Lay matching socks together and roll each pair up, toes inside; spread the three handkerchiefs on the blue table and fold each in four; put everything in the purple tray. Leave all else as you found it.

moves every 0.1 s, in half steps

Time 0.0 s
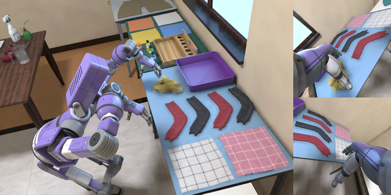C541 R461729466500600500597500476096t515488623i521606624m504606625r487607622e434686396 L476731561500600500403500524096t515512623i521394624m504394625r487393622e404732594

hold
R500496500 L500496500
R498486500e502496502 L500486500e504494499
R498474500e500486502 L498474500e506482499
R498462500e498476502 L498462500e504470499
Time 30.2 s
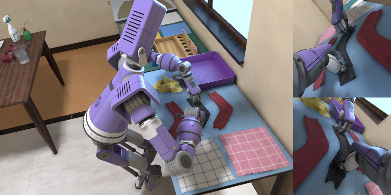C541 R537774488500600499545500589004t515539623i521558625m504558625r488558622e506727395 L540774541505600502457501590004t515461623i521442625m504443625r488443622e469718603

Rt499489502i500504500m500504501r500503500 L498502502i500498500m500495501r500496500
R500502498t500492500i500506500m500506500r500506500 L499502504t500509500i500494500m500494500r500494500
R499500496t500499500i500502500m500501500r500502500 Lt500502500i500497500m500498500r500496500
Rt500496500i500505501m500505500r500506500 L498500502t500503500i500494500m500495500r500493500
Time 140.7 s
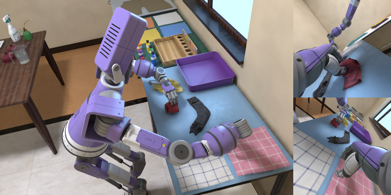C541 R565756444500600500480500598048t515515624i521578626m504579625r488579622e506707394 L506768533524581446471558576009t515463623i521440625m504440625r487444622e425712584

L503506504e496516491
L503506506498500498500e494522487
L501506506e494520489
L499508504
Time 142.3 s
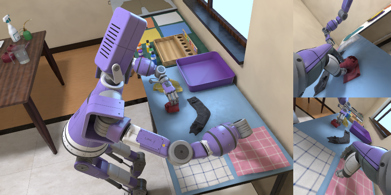C541 R565756444500600500480500598048t515515624i521578626m504579625r488579622e506707394 L506771536519589460468545583018t515470624i521436625m504436625r487437621e426709586

L500498502515500505500t500504500i500496500m500498500r500496500
L498498502515500505500t500505500i500493500m500495500r500495500
L498498502515500505500t500501500i500498500m500499500r500498500
L498498502515500505500t500504500i500497500m500496500r500496500
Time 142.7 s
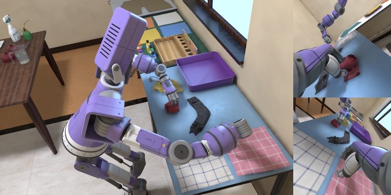C541 R565756444500600500479500598048t515515624i521578626m504579625r488579622e506707394 L505770536516594470466534588029t515475624i521430625m504432625r487431621e428703588

L500498502513500506500
L500498502513500506500t500504500i500497500m500496500r500496500
L500498502515502505500i500498500r500498500
L498498502515502505500t500503500i500497500m500497500r500497500
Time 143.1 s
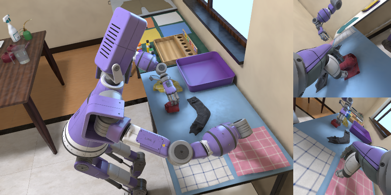C541 R565756444500600500480500598048t515515624i521578626m504579625r488579622e506707394 L505770537511597480465523591036t515478624i521427625m504428625r487427621e431697590

L498498500515500505500
L500496500513500506500t500503500i500498500m500497500r500497500
L502490500513500504500i500498500
L500476498511500504500t500502500m500498500r500498500
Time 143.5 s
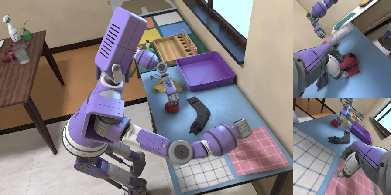C541 R565756444500600500479500598048t515515624i521578626m504579625r488579622e506707394 L505769538508599489465513593041t515481624i521425625m504425625r487424621e434693591

L500466498509500503500
L500466498507500503500
L500476500
hold
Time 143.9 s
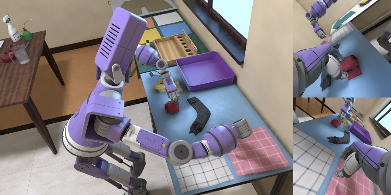C541 R565756444500600500479500598048t515515624i521578626m504579625r488579622e506707394 L505763538506600493464509593043t515482624i521424625m504424625r487424621e437684592

L500496500500500500500
hold
hold
hold
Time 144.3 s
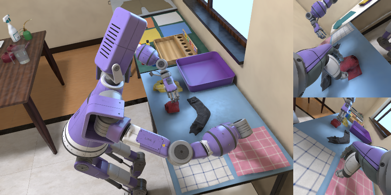C541 R565756444500600500479500598048t515515624i521578626m504579625r488579622e506707394 L505763537506600493464509593043t515482624i521424625m504424625r487424621e437683592

hold
hold
hold
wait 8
L505494491502498500500
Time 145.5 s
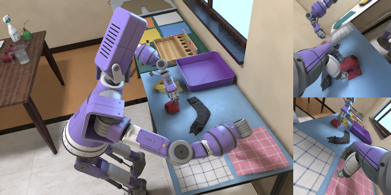C541 R565756444500600500480500598048t515515624i521578626m504579625r488579622e506707394 L505763537506600493464509593043t515482624i521424625m504424625r487424621e437684592

L509488480502496500500
L518478464504492497500
L524472451506488497500i500501500m500501500r500501500
L528474438506484497500
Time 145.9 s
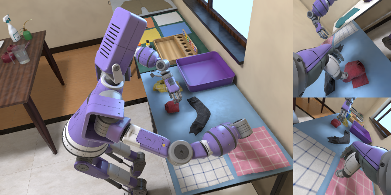C541 R565756444500600500479500598048t515515624i521578626m504579625r488579622e506707394 L508759531508600496460507591043t515482624i521424625m504424625r487424621e436691592

L531484436506482499500t500499500i499500500m500499500
L536494431506480497500i500501500m500501500
L542500428506476497500m500500501
L544504427505474495500t501495500i500503500m500502500
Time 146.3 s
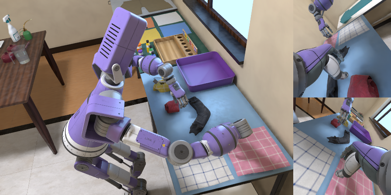C541 R565756444500600500479500598048t515515624i521578626m504579625r488579622e506707394 L517757515510600502445504583041t515481624i521426625m504425626r487425621e443711585

L549506422505474495500t500499500i500501500m500501500r500501500
L549508424505474495500
L549512424505474495500m500501500r500501500
L544514427507474495500
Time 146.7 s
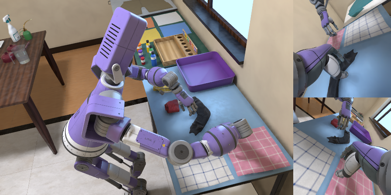C541 R565756444500600500480500598048t515515624i521578626m504579625r488579622e506707394 L527759500512599508431503572039t515480624i521427625m504426625r487425621e456729570

L540516428507476495500t500499500r500501500
L533518433505476495500
L526520439505476495500
L515524447505476495500i500501500
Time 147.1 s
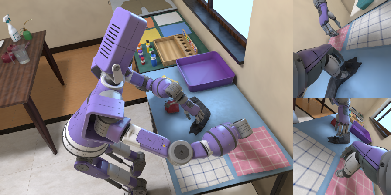C541 R565756444500600500479500598048t515515624i521578626m504579625r488579622e506707394 L534763487512598514419502559038t515479624i521426625m504427625r487426621e465739553

L506528454505478495500
L494544467507486495500
L490556475508494497500
L492550487504500497500
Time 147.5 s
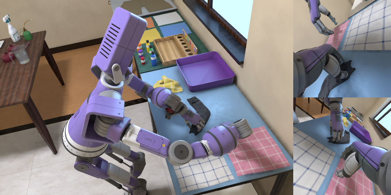C541 R565756444500600500479500598048t515515624i521578626m504579625r488579622e506707394 L533771481513597519414502551037t515479624i521427625m504427625r487426621e465745543

L495534495
L498518500
hold
hold
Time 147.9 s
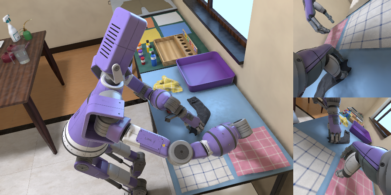C541 R565756444500600500480500598048t515515624i521578626m504579625r488579622e506707394 L533775480514597520415502552037t515479624i521427625m504427625r487426621e462746543

hold
L500500500500500498500
L500504502497500496500
L500508502497502496500
L500508502
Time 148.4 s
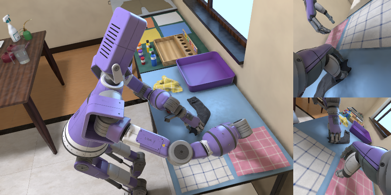C541 R565756444500600500480500598048t515515624i521578626m504579625r488579622e506707394 L533776480516597518415504552037t515479624i521427625m504427625r487426621e461746543

hold
L500506502
Lt501499500i500501500m500501500r500505500
Lt501495499i500503499m500502499r500506500
L500504500500500498500t501490498i500506499m500503499
L500504500t501488498i500506499m500503499r500503500
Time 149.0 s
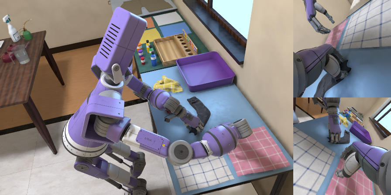C541 R565756444500600500480500598048t515515624i521578626m504579625r488579622e506707394 L533776480516597518415504552034t515477624i521429625m504428625r487431621e461746544

hold
L500504500t501494499i500503500m500503500r500502500
Li500503500m500503500r500503500
Lt500497500i500503500m500503500
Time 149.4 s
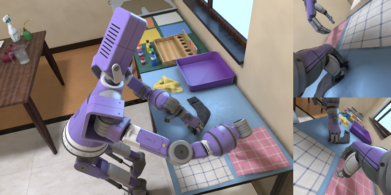C541 R565756444500600500479500598048t515515624i521578626m504579625r488579622e506707394 L533776480517597518415505552017t516466622i521435624m504432624r487435622e461746544

Lt500499500m500502500r500503500
L498506502t500501501
Lt500503501i500501500r500503500
Lt500504501
Lt500500501i500502500m500501500
hold
Lt500496499i500504499m500502500
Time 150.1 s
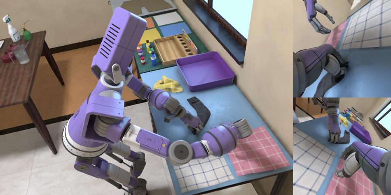C541 R565756444500600500480500598048t515515624i521578626m504579625r488579622e506707394 L533776480517597518415506552015t516465623i521436625m504434624r487438622e461746544

Lt500495499i500505499m500503500r500501500
L500506500m500503500r500502500
L500504500i500504500
Lt500497500i500504500m500502500r500502500
Lm500502500r500502500
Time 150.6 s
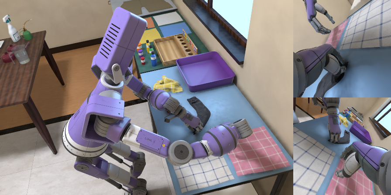C541 R565756444500600500480500598048t515515624i521578626m504579625r488579622e506707394 L533776480518597518415506552005t516460622i521441624m504438624r487441622e461746544

L498506502t500497499i500504499m500502500r500502500
Lt500497499i500504499m500503500r500503500
Li500504499
hold
Lt500497499r500501500
Li500504499m500501499r500501500
hold
hold
Lm500501500
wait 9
L500500502498500502500
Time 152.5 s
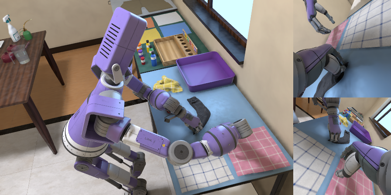C541 R565756444500600500480500598048t515515624i521578626m504579625r488579622e506707394 L533776480517597518415506552001t515458622i521443624m504442624r487445622e461746544

L500498502495500507500
L501490506488500512500
L503482508482500515500t500498500i500502500
L506478511479500518500t500502501i500500501m500499501r500501500
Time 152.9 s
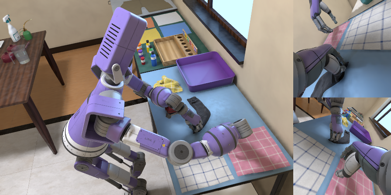C541 R565756444500600500479500598048t515515624i521578626m504579625r488579622e506707394 L533774481509599508415503552001t515459622i521443624m504442624r487445622e462745546

L508478511479500518500t500503501
L508478513477500518500t500501501i500501500m500500501
L509480515477500518500r500501500
L509482519477500516500r500501500
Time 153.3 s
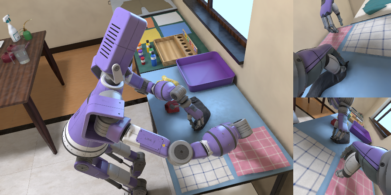C541 R565756444500600500480500598048t515515624i521578626m504579625r488579622e506707394 L534770483496600492415501552003t515460623i521444625m504442625r487446622e463742549

L511484518475500517500t500499500i500501500m500501500r500502500
L514486520475500517500i500502500
L518486521474500515500t500499500m500501500
L518490523476500514500t500498500m500501500r500501500
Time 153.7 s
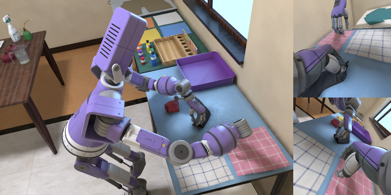C541 R565756444500600500480500598048t515515624i521578626m504579625r488579622e506707394 L536767486486596477415501552002t515460623i521444625m504443625r487447622e464740553

L516494523476500514500m500501500
L516498523476500514500i500502499m500502499r500501500
L517500525474498515500t500498499r500501500
L519502529474498515500m500501500r500501500
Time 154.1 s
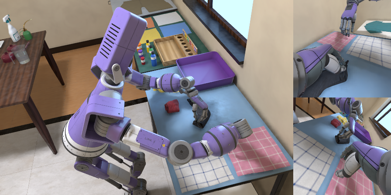C541 R565756444500600500480500598048t515515624i521578626m504579625r488579622e506707394 L540766491476587458414501551000t515460624i521444625m504445624r487448622e465738554

L517504529476500514500
L519504529477502516500t500497499i500503499
L519504527478500514500t500496499m500501500
L517506527484500511500t500495498i500504499
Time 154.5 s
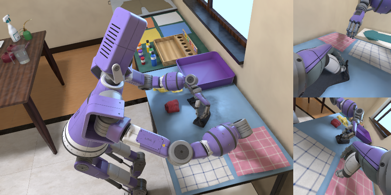C541 R565756444500600500480500598048t515515624i521578626m504579625r488579622e506707394 L543766497467576444414501551000t515459623i521445625m504445625r487449622e467737554

L517510527489500506500t500496499
L516514523492500503500t500497500i500503500
L516516522496500503500t500498500
L512516520502500500500r500501500
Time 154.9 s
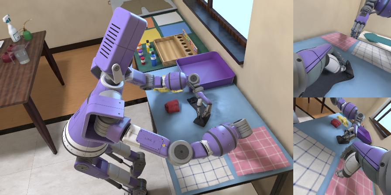C541 R565756444500600500480500598048t515515624i521578626m504579625r488579622e506707394 L546769502465573441414501552000t515459624i521445626m504446625r487449622e470737552

L509516517508500497500t501497499i500504499m500501500r500502500
L506514511515500491500
L505512507522500486500
L503510504523500484500t500496499
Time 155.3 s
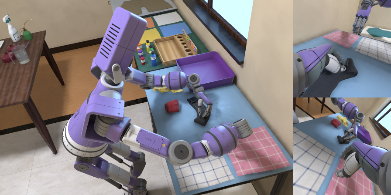C541 R565756444500600500480500598048t515515624i521578626m504579625r488579622e506707394 L548771504469580448414501552000t515460624i522445626m504446625r487451622e470736553

L500510500522500486500
L500508500518498489500
L500506500513498494500
Lm500501500
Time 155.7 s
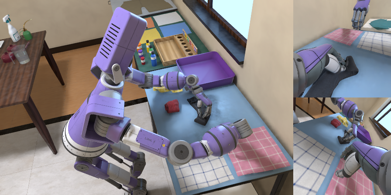C541 R565756444500600500480500598048t515515624i521578626m504579625r488579622e506707394 L548773504476588459414501551000t515459624i522445626m504446625r487451621e468736555

hold
Lt501495499i499504499
hold
Lt501495498i499505498
L500498500t501497499i500504499r500498500
L500496500t500501499i500501499m500498500r500495500
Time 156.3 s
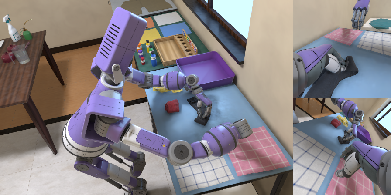C541 R565756444500600500479500598048t515515624i521578626m504579625r488579622e506707394 L548773504476588459414501551000t515459624i521445626m504447625r488451621e468736555

L502494502500502498500t500503500i500498499m500496500r500492500
L502494502t500503500
L502494500t501505501i500496500m500496501r500494500
L500494500i500496501m500497501r500496500
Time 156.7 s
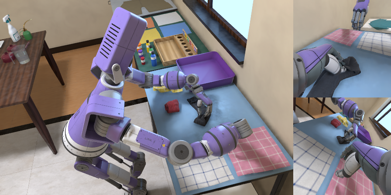C541 R565756444500600500479500598048t515515624i521578626m504579625r488579622e506707394 L549772505477588460415501552006t515464624i521443625m504443625r488443621e468736555

Lt500504500m500496500r500496500
L500498502i500498500
Lt500505500i500495500m500495500r500495500
L502498502
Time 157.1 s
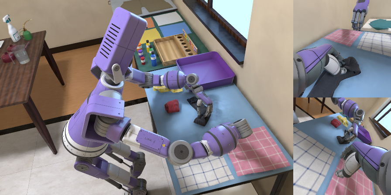C541 R565756444500600500480500598048t515515624i521578626m504579625r488579622e506707394 L549772505477588459415501552015t515468624i521438625m504438625r488438621e469735555

hold
L500500500
hold
Lt500502500i500499500m500498500r500498500
Lt500504500i500497500m500496500r500496500
hold
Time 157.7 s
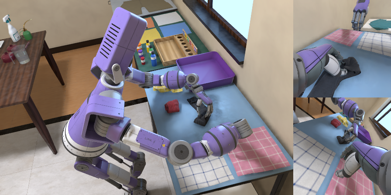C541 R565756444500600500480500598048t515515624i521578626m504579625r488579622e506707394 L549772505477588459415501552023t515472625i521434626m504434625r487433621e469735555

hold
Li500499500
hold
Lt500502500i500498500m500499500r500498500
L502498502t500504500i500496500m500496500r500496500
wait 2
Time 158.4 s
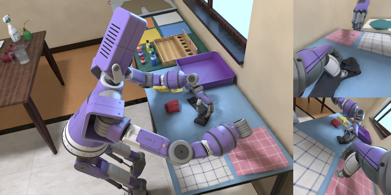C541 R565756444500600500480500598048t515515624i521578626m504579625r488579622e506707394 L549771505477588459415501552032t515477625i521430626m504429625r487429621e469735555

hold
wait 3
L500492500504500497500t500501500i500499500m500499500r500499500
L500482502507500495500t500502500i500498500r500498500
L500470502514502489500t500503500i500497500m500497500r500497500
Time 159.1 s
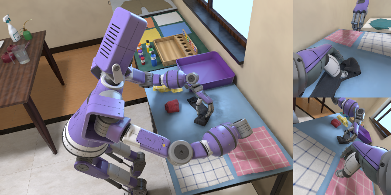C541 R565756444500600500480500598048t515515624i521578626m504579625r488579622e506707394 L549770505478590462415502552035t515478624i521428626m504428626r487427621e469735556

L500466502518504487500
L500474500516516487500
L500488498510526490500
L500496498509532492500
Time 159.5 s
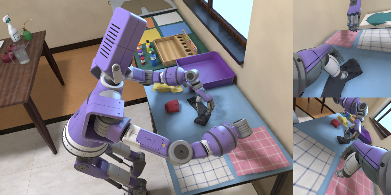C541 R565756444500600500480500598048t515515624i521578626m504579625r488579622e506707394 L549765506483595473421503561040t515480624i521426626m504426626r487425621e470732558

L502496498509534492500
L500496498507534493500
L499496496507532493500
L497496496507532493500
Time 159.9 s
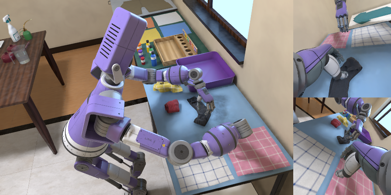C541 R565756444500600500479500598048t515515624i521578626m504579625r488579622e506707394 L549764506483597483437503578040t515480624i521426626m504425626r487425621e475730557

L497496494509534492500
L497496496509534492500
L497498494507532493500
L497498494507532493500
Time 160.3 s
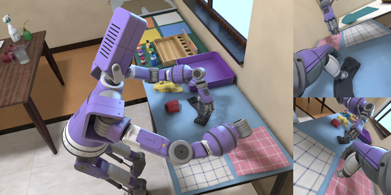C541 R565756444500600500479500598048t515515624i521578626m504579625r488579622e506707394 L549763505486599492457501590040t515480624i521426626m504425626r487425621e479727555

L497498492509534492500
L496498491509534492500
L495498493507532495500
L493498493507532493500
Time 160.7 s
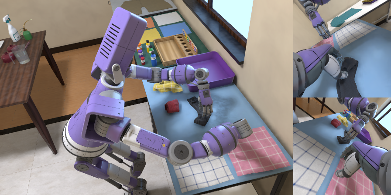C541 R565756444500600500480500598048t515515624i521578626m504579625r488579622e506707394 L548763504490599501480497598040t515480624i521426626m504425626r487425621e484725553

L492498491507532493500
L492498489509532492500
L492498489509532492500
L492500487507532493500
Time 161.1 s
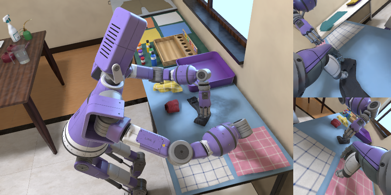C541 R565756444500600500480500598048t515515624i521578626m504579625r488579622e506707394 L547763502497600508503492600040t515480624i521426626m504425626r487425621e486724551

L492500487507532493500
L489500486507532495500
L487500484509534492500
L487500484509532492500
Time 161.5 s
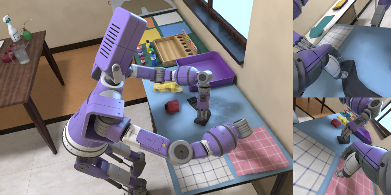C541 R565756444500600500479500598048t515515624i521578626m504579625r488579622e506707394 L545763500503599513522487597040t515480624i521426626m504425626r487425621e489722549

L487500482509532492500
L487500482507532493500
L487500482505530495500
L489500486505524495500
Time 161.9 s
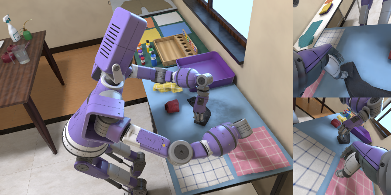C541 R565756444500600500479500598048t515515624i521578626m504579625r488579622e506707394 L542763496513598517545479587040t515480624i521426626m504425626r487425621e491722546

L492500491504514497500
hold
L500500500500502500500
L500500500
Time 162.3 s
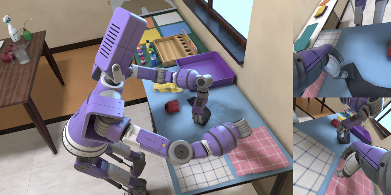C541 R565756444500600500479500598048t515515624i521578626m504579625r488579622e506707394 L542763495515597517551477583040t515480624i521426626m504425626r487425621e491722546

hold
Lm500501500r500501500
L500504498502498500500
L497508496504498497500t500499500i500501500
L495514493506498497500m500501500r500501500
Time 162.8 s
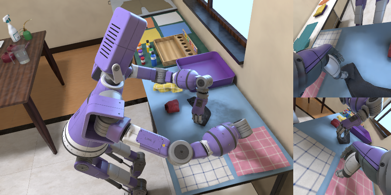C541 R565756444500600500480500598048t515515624i521578626m504579625r488579622e506707394 L541763495516597519550476583039t515480624i521426626m504426626r487426621e491722545

L494520491508498497500r500502500
L496524491508498497500t501495499i500503499m500502499
L497526492506498497500t500498500i500503500m500502500
L500530498t500496500i500503500m500501500r500501500
